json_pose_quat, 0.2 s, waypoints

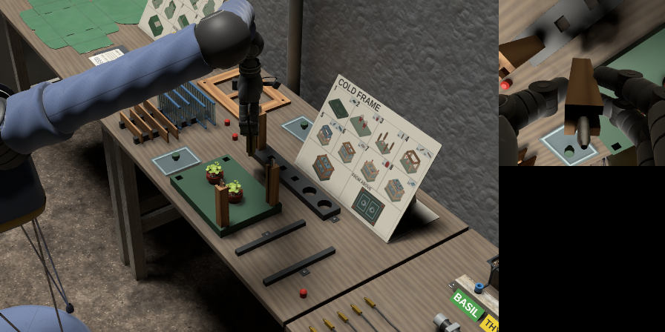R 767 -208 940, 1 -1 -100, -62 -78 0, 20, tips 0 -22 176, 15 21 178, -15 20 178. Base. Camera -245 -1785 2237, 43 67 -61, 84 -54 -1
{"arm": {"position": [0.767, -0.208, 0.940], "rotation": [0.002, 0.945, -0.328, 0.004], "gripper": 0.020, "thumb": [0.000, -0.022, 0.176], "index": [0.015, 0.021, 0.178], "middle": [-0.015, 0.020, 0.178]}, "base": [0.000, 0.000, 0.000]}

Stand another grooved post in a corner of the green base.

{"arm": {"position": [0.749, -0.190, 0.942], "rotation": [0.000, 0.980, -0.199, 0.001], "gripper": 0.005, "thumb": [0.000, -0.004, 0.169], "index": [0.015, 0.007, 0.172], "middle": [-0.015, 0.004, 0.172]}}
